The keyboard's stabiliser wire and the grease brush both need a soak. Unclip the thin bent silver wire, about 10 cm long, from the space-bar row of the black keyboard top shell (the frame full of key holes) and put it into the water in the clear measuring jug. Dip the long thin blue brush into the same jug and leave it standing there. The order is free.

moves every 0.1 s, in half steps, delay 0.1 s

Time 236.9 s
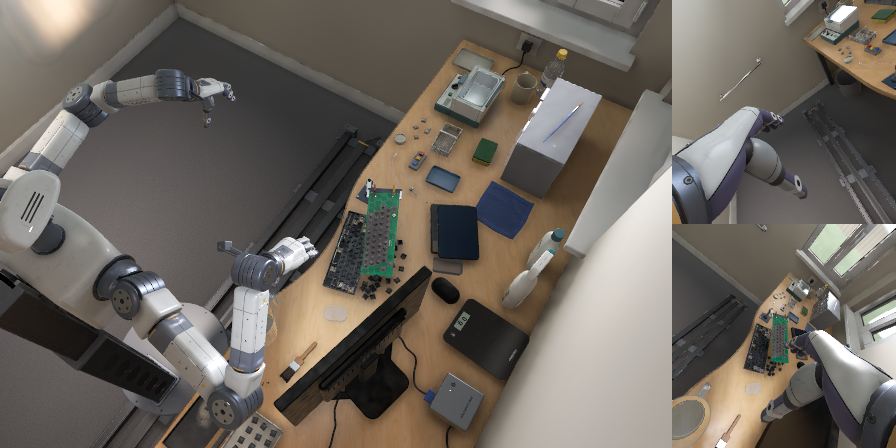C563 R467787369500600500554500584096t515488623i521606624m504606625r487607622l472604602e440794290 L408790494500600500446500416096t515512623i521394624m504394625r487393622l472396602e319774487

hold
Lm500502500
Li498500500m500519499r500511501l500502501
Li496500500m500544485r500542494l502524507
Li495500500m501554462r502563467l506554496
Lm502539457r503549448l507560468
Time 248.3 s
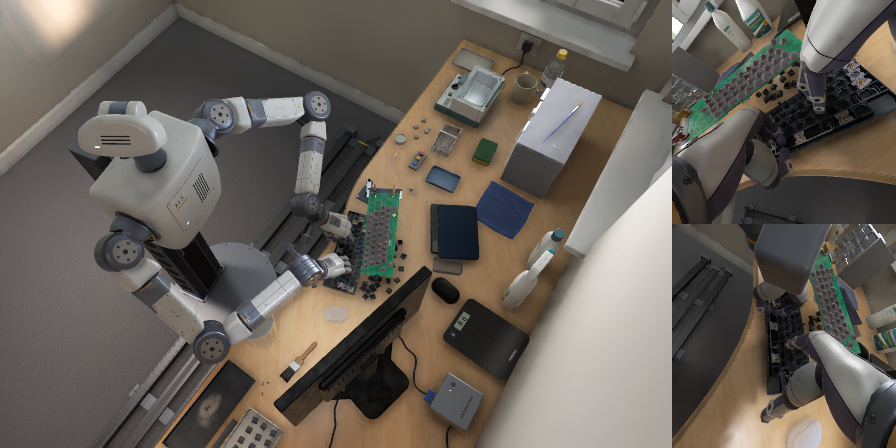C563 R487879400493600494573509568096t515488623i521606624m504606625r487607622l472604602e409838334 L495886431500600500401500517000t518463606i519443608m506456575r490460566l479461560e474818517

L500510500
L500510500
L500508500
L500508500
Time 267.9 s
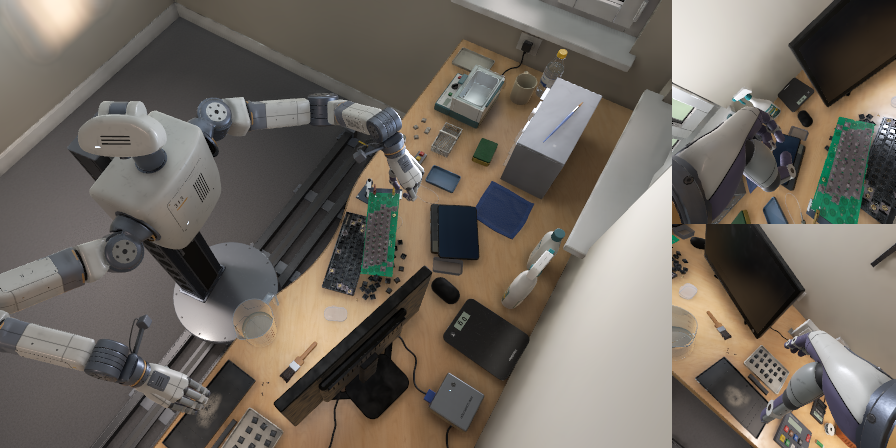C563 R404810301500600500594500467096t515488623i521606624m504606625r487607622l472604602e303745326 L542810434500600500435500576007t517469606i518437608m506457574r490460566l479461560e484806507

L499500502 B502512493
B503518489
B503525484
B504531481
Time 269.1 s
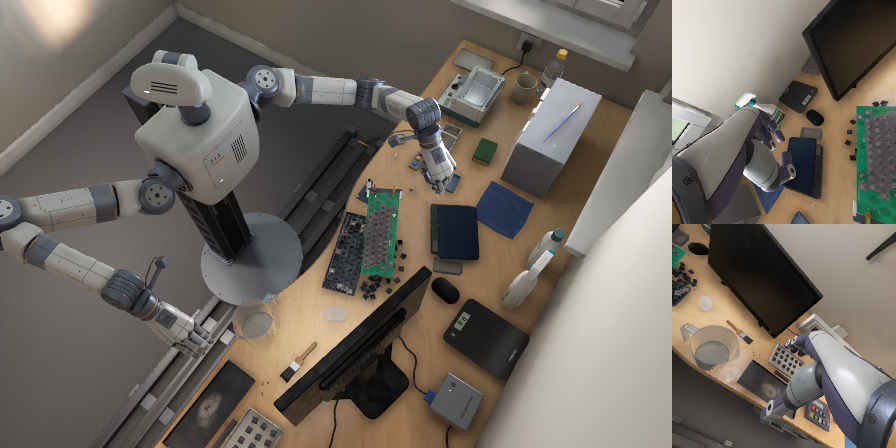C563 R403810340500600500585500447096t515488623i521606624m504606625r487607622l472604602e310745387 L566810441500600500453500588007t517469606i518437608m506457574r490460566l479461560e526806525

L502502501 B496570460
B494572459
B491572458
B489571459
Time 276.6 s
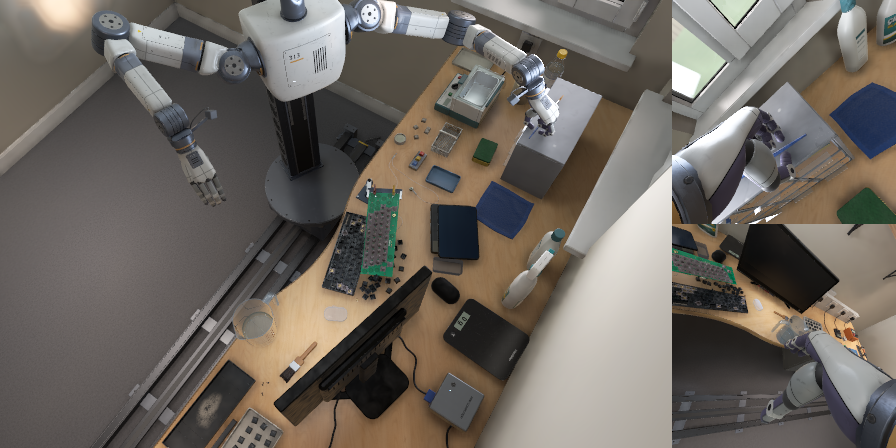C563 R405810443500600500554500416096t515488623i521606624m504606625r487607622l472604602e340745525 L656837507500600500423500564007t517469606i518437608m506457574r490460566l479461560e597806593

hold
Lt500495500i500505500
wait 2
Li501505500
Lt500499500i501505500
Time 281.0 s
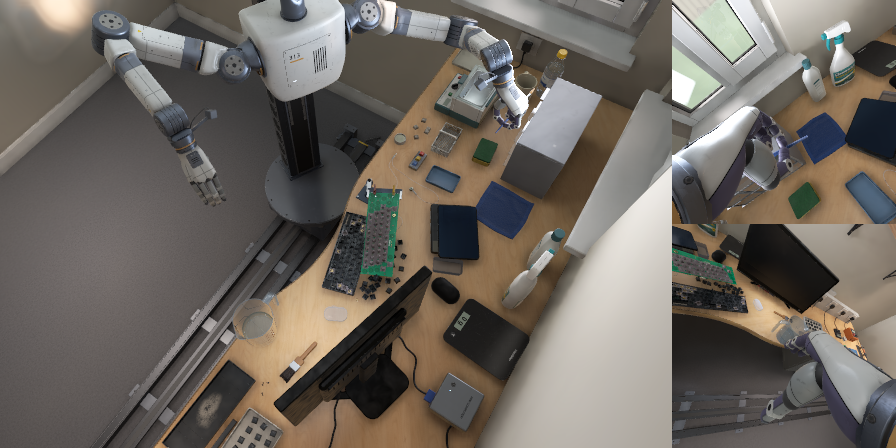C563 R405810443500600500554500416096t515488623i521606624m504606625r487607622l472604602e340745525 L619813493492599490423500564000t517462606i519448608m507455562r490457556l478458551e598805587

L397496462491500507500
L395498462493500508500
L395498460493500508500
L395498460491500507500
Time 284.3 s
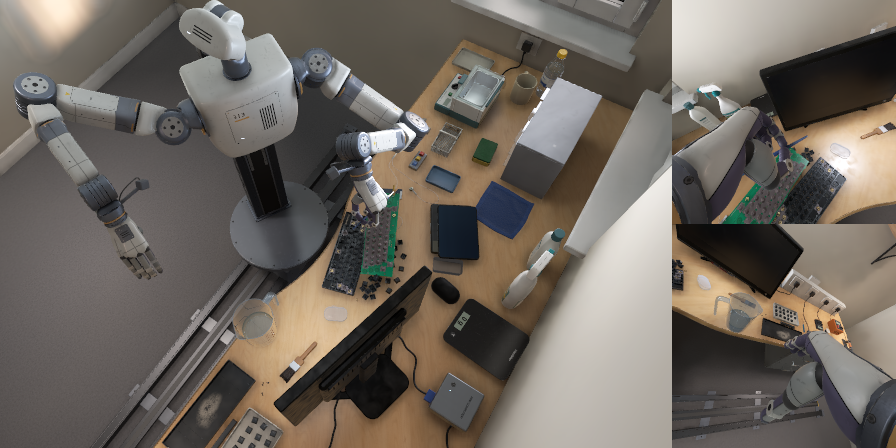C563 R366810384500600500554500416096t515488623i521606624m504606625r487607622l472604602e303745470 L511811407475593472424500565000t518462606i519448608m507455562r490457556l478458551e550815492

B527450500
B524455499
B521462499
B517469500
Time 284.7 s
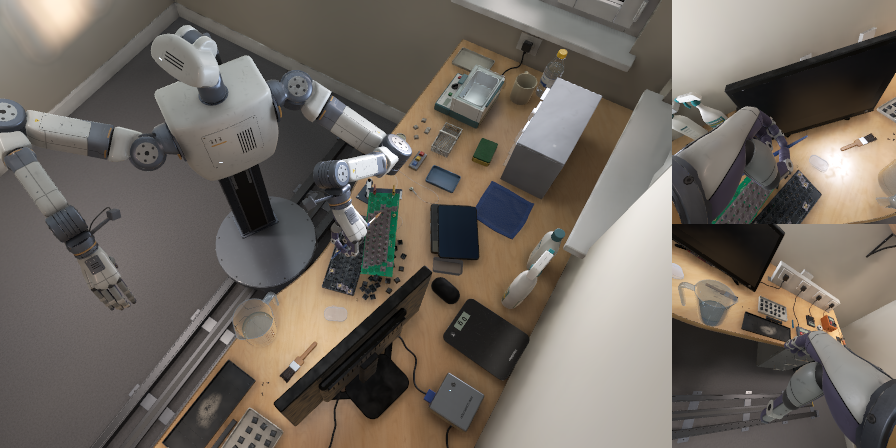C563 R351810362500600500554500416096t515488623i521606624m504606625r487607622l472604602e287745445 L496811385475593472424500565000t518462606i519448608m507455562r490457556l478458551e534815467

B513477500
B509485500
hold
hold
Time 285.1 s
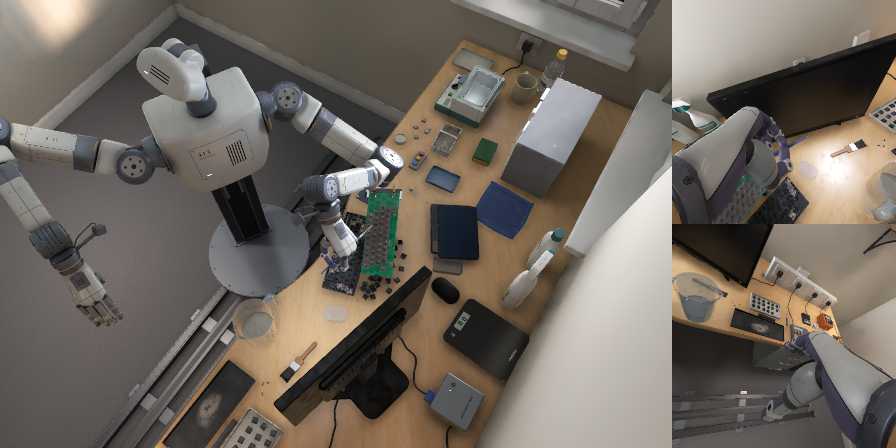C563 R347810355500600501554500416096t515488623i521606624m504606625r487607622l472604602e282745438 L492811378475593472424499565000t518462606i519448608m507455562r490457556l478458551e529815460

L502498505
hold
hold
hold
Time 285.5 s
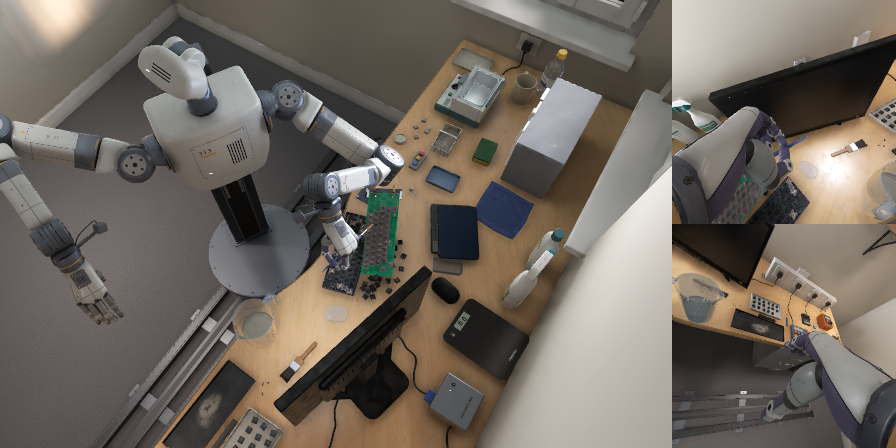C563 R347810357500600500554500416096t515488623i521606624m504606625r487607622l472604602e283745439 L493811379475593472424499565000t518462606i519448608m507455562r490457556l478458551e530815460

hold
hold
hold
hold
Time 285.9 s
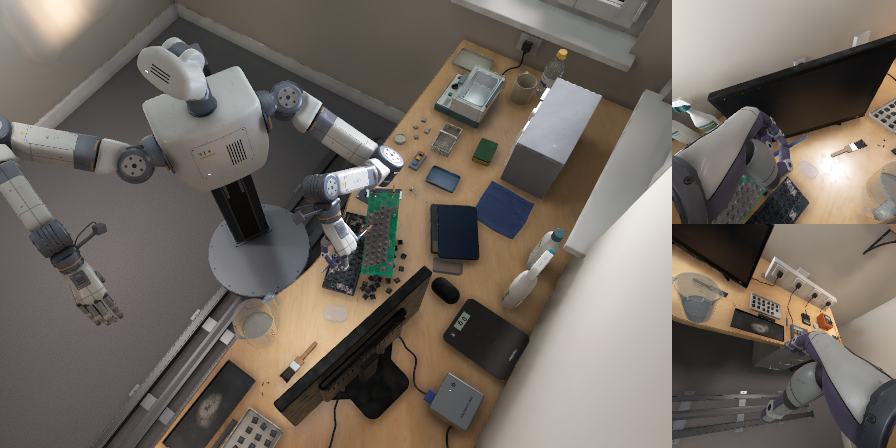C563 R347810356500600500554500416096t515488623i521606624m504606625r487607622l472604602e282745439 L493811379475593472424499565000t518462606i519448608m507455562r490457556l478458551e530815460

hold
L479498488497500503500
L453496475491500507500
L426494457485498512500
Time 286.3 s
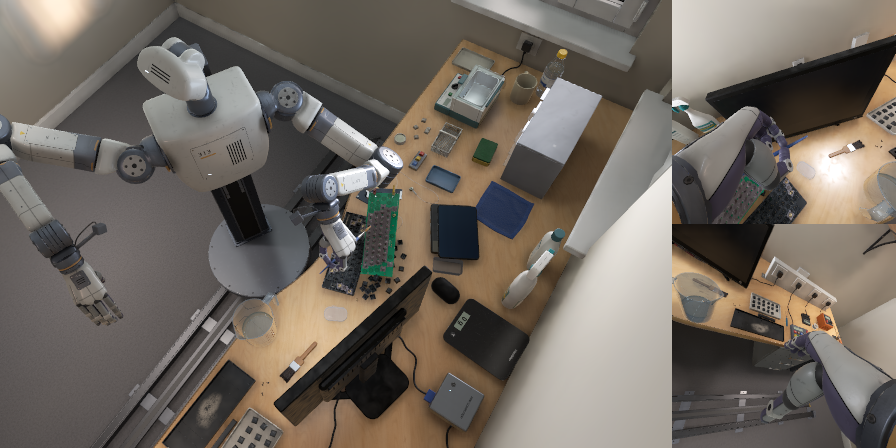C563 R347810356500600500554500416096t515488623i521606624m504606625r487607622l472604602e282745439 L488810377473591469424499565000t518462606i519448608m507455562r490457556l478458551e527816457

L410494448480498514500
L399492442477498517500
L399492444479498518500e444520442
L399492444479498518500t502491496e439516443
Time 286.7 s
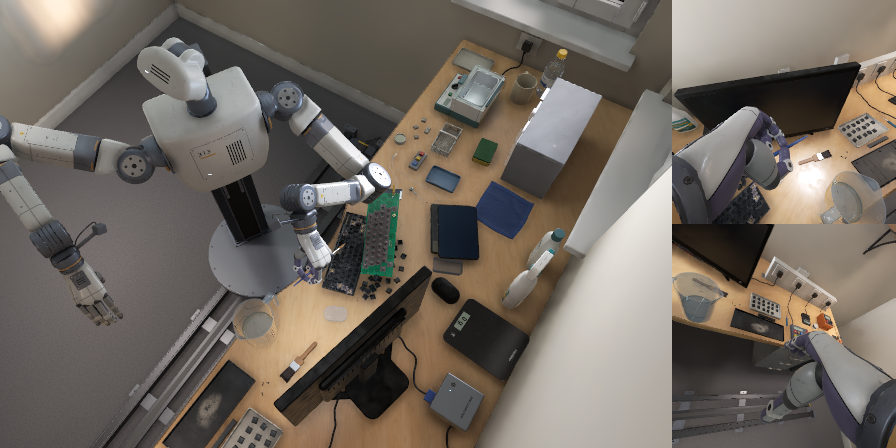C563 R347810356500600500554500416096t515488623i521606624m504606625r487607622l472604602e282745439 L469809365464583457423500564000t518462606i519448608m507455562r490457556l478458551e517821445

L399492444479498518500e435516448
L399492444479498518500e436514452
L399492444477498517500e450496455
L401494445478498516500e449494457
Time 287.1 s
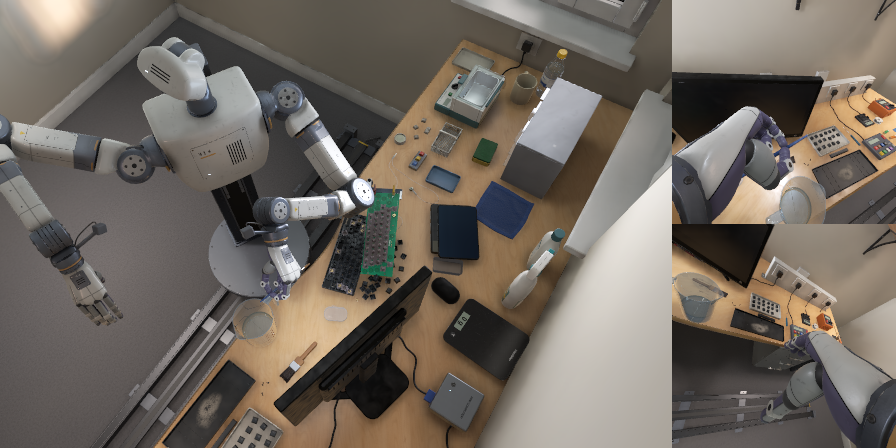C563 R347810356500600500554500416096t515488623i521606624m504606625r487607622l472604602e282745439 L449807353455571445422500563000t518462606i519448608m507455562r490457556l478458551e505822435

L401492445478498516500e438502459
L399494444479498518500e426510464
L401496445479498518500e426510468
L409504452480498516500e445496470
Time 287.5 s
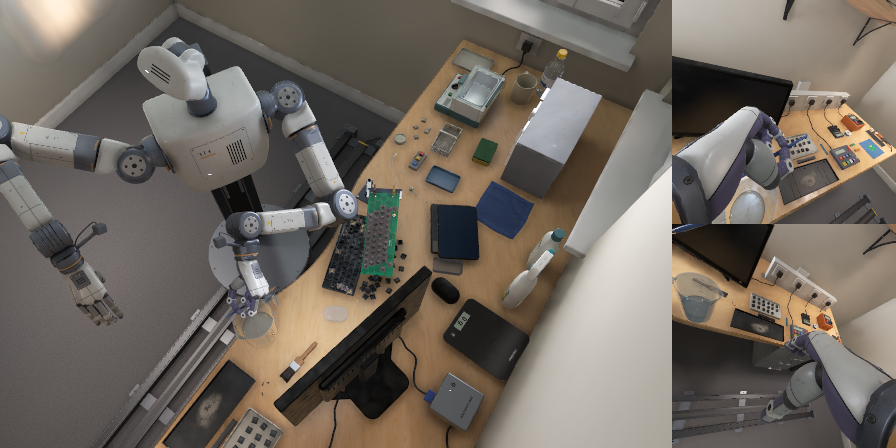C563 R347810356500600500554500416096t515488623i521606624m504606625r487607622l472604602e282745439 L428805341449556435421500562000t518462606i519448608m507455562r490457556l478458551e491823427

L423516461482498515500e471482475
L460548482489500509500e503492497
L492582504e519524524
L515606518e525548543
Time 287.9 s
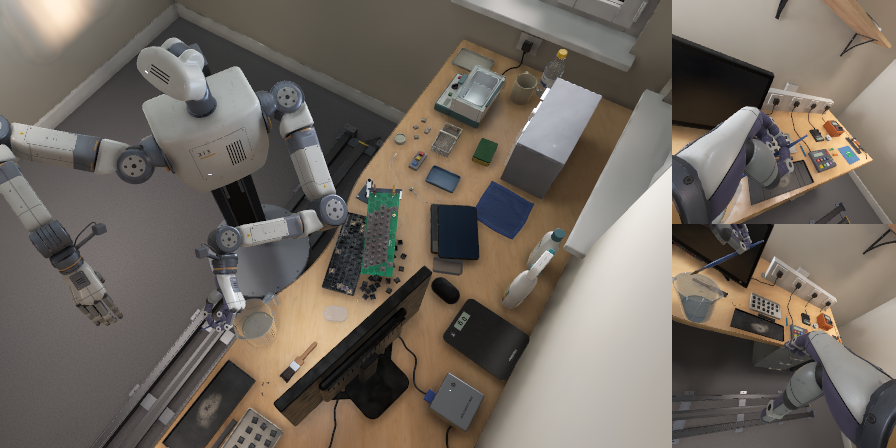C563 R347810356500600500554500416096t515488623i521606624m504606625r487607622l472604602e282745439 L418813336446547430421500561000t518462606i519448608m507455562r490457556l478458551e489823426

L518606521e522554548
L516600520e520550547
L514594520e517544544
L514580515e512534538
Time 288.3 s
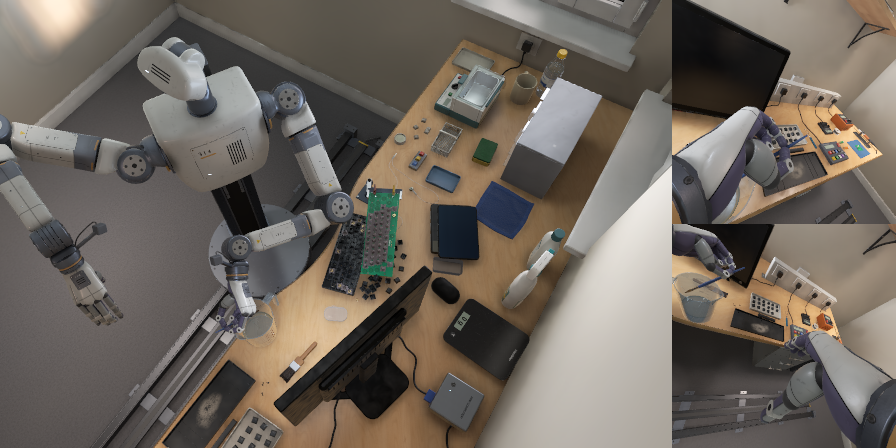C563 R347810356500600500554500416096t515488623i521606624m504606625r487607622l472604602e282745439 L421831340446547430421500562000t518462606i519448608m507455562r490457556l478458551e492831433

L513566513e509528530
L509554511e504524525
L507546509e497528527
L504534506
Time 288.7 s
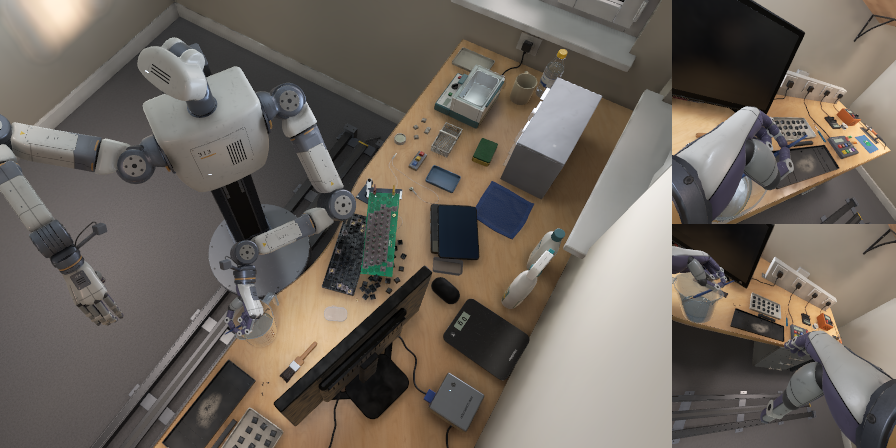C563 R347810356500600500554500416096t515488623i521606624m504606625r487607622l472604602e282745439 L423845343446547430421500562000t518462606i519448608m507455562r490457556l478458551e494838441

L502526505
L503518503
L503514503
hold
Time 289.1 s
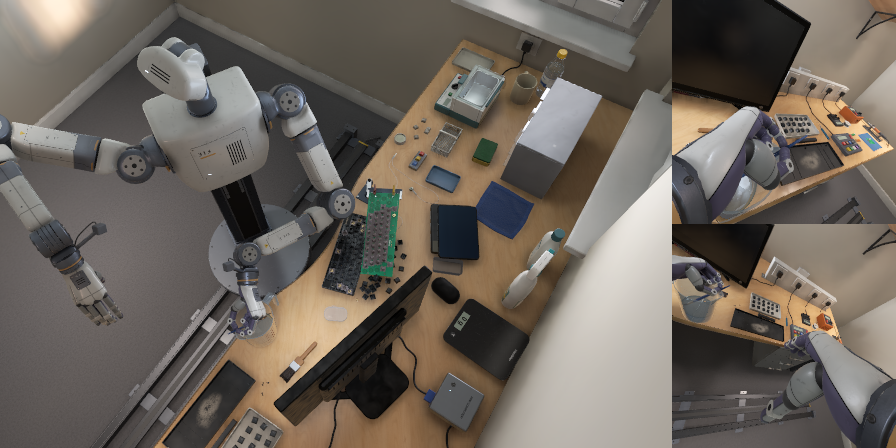C563 R347810356500600500554500416096t515488623i521606624m504606625r487607622l472604602e282745439 L424849344446547430421500562000t518462606i519448608m507455562r490457556l478458551e493840443

L500502500
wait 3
Lt500495498i501506495
Lt500500501i500501500
Lt500502500i500498500
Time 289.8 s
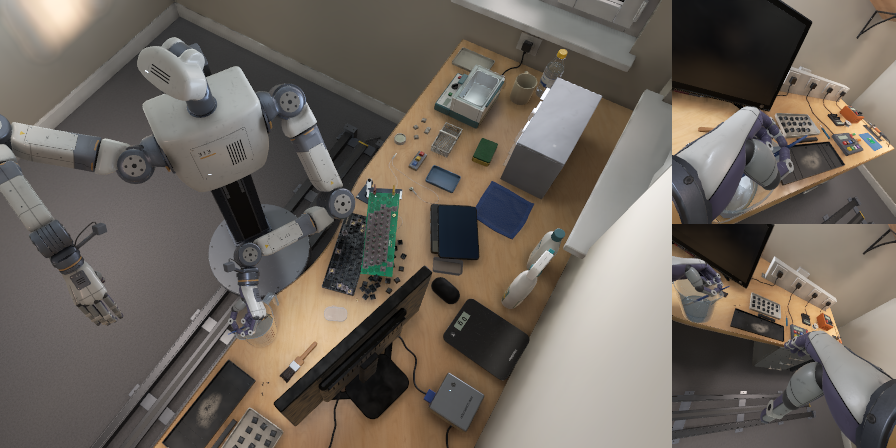C563 R347810356500600500554500416096t515488623i521606624m504606625r487607622l472604602e282745439 L424850344446547430421500562000t518462606i519448608m507455562r490457556l478458551e493841444

Lt500505501i499496500
Lt500508499i499489499m500500502r500501502l500501501
Lt500504500i499491500m500502507r500503504l500502505
Li499495500m500502508r500501505l500501504
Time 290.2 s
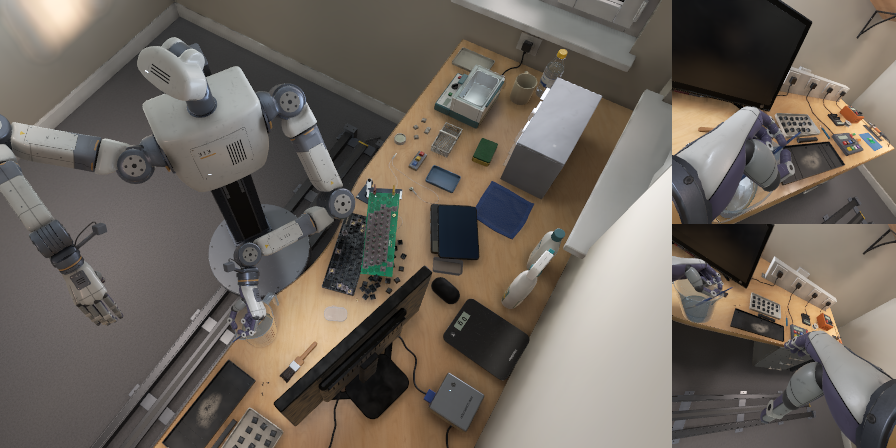C563 R347810356500600500554500416096t515488623i521606624m504606625r487607622l472604602e282745439 L424850344446547431421500562006t518469606i518440608m507455564r490458557l478459551e493841444

Lt500499500m500501507r500501503l501502504
L503494503m500500505r500500502l501501504
L506484508m500500502r500500502l501500504
L512470515m500500502r500500502
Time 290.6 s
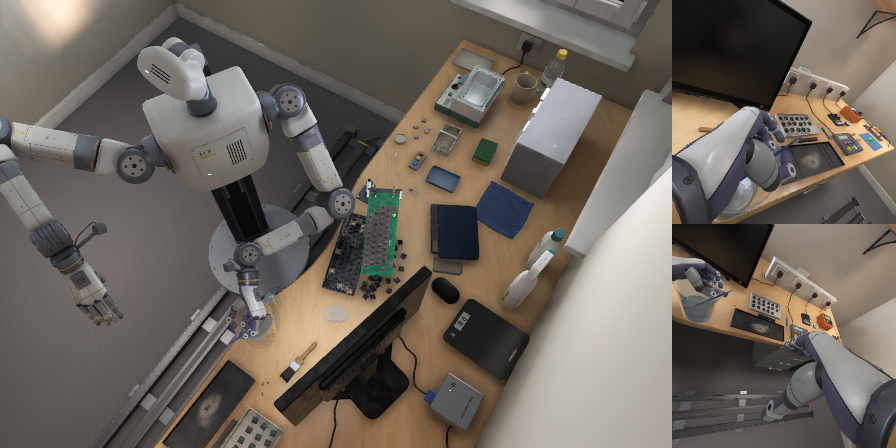C563 R347810356500600500554500416096t515488623i521606624m504606625r487607622l472604602e282745439 L424849344446547431421500562006t518468607i518438608m507457572r490459561l479461556e494841444

L518460521r500500502l500500502e525488502
L526446530t499508501i499492500r500500502e532482505
L531436538r500500502e540480507
L537426547e543476511
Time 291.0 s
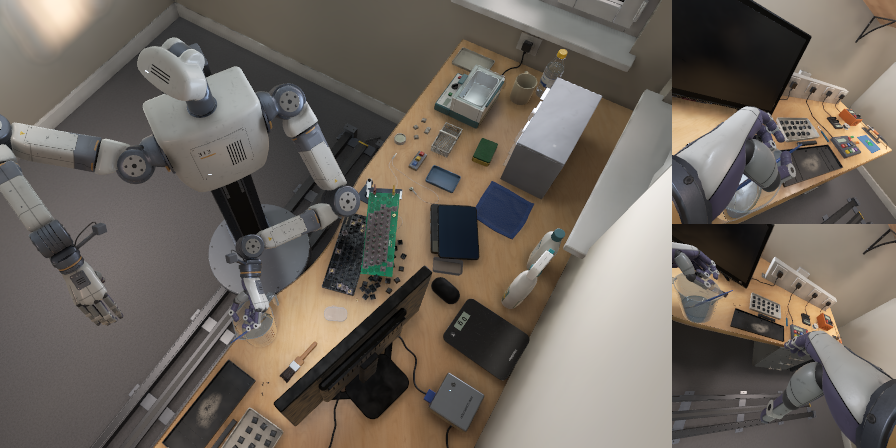C563 R347810356500600500554500416096t515488623i521606624m504606625r487607622l472604602e282745439 L428840349446547430421500561012t517473607i517433608m507457574r490459564l479461560e500838445

L541420552t500502499r500501501e547474512
L538424549r500501501e542474512
L532436543e535476510
L520458528e523484506
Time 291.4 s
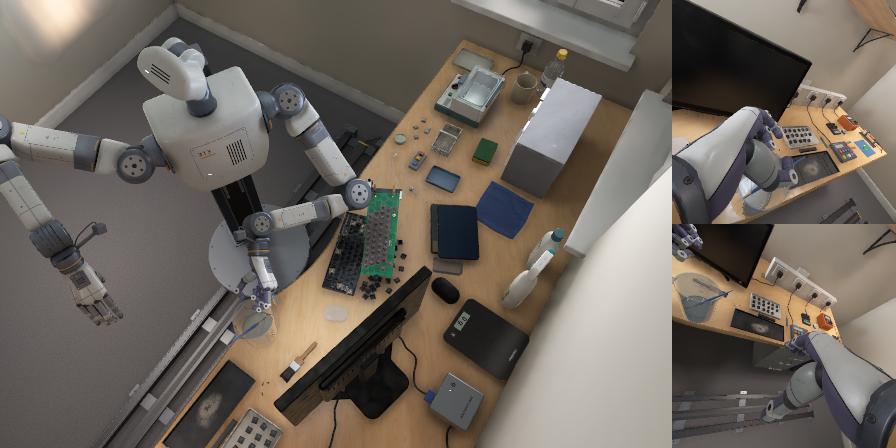C563 R347810356500600500554500416096t515488623i521606624m504606625r487607622l472604602e282745439 L436825359446547430421500562017t517476606i517430608m507457574r490460566l479461560e509833447

L511480512e512492502
Le504498501
hold
hold
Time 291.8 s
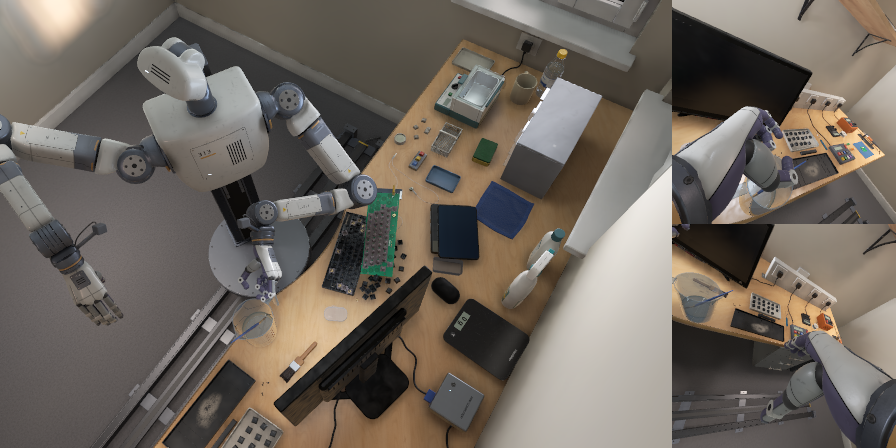C563 R347810356500600500554500416096t515488623i521606624m504606625r487607622l472604602e282745439 L438821362446547431421500562017t517476606i517430608m507457574r490460566l479461560e510831448

hold
hold
hold
hold
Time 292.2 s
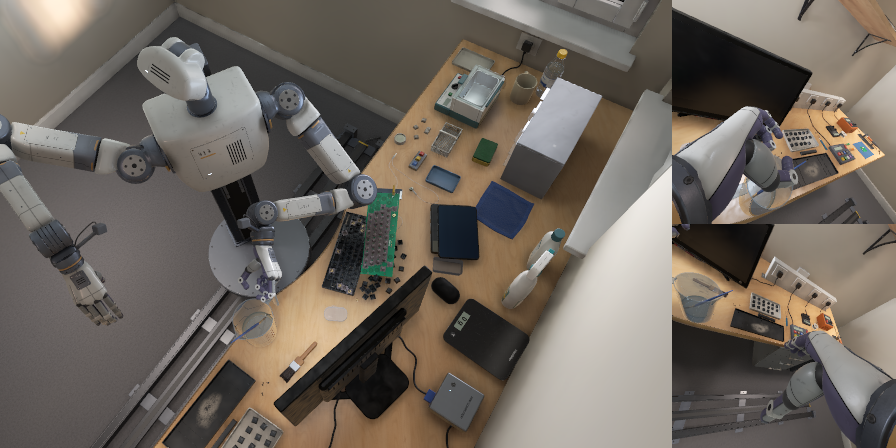C563 R347810356500600500554500416096t515488623i521606624m504606625r487607622l472604602e282745439 L438821362446547431421500562017t517476606i517430608m507457574r490460566l479461560e510832448

hold
hold
hold
hold
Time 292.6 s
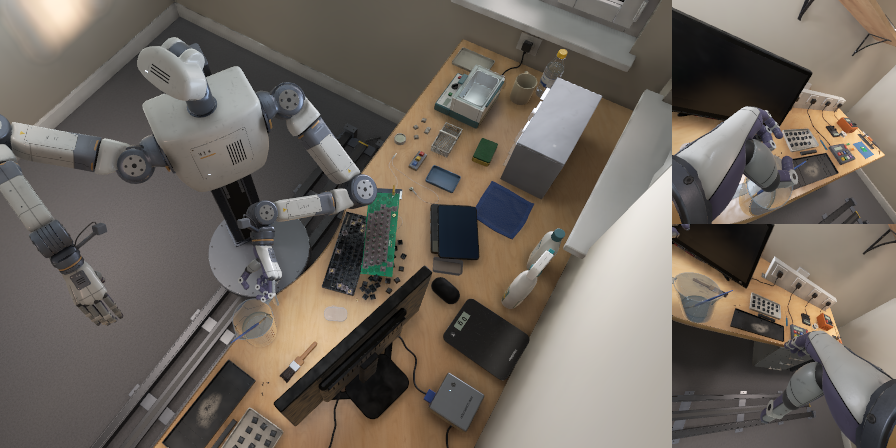C563 R347810356500600500554500416096t515488623i521606624m504606625r487607622l472604602e282745439 L438821361446547431421500562017t517476606i517430608m507457574r490460566l479461560e510832448

done
